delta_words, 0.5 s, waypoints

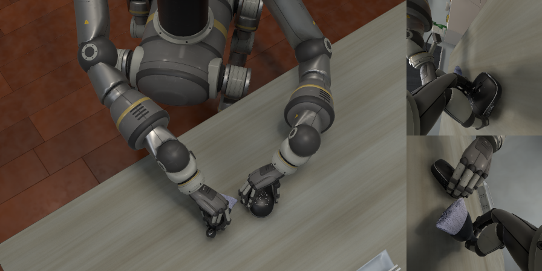R 24 1462 579, -1 88 -47, 93 -17 -33, 11, tips 13 26 104, 21 49 105, 6 51 105, -9 35 47, -18 35 43. L 140 1483 652, 4 88 -48, 100 -4 0, 58, tips 12 -6 105, 18 -76 105, 3 -76 105, -10 -71 102, -23 -71 93. Camera 1502, 0 87 49, 100 0 0

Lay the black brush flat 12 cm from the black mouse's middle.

R down 11 tipaway 0 close 11t503521491i497490496m498490495r500500500l500500500 L down 2 tipaway 0 close 15t501479498i500512500m500510499r500501500l500500499
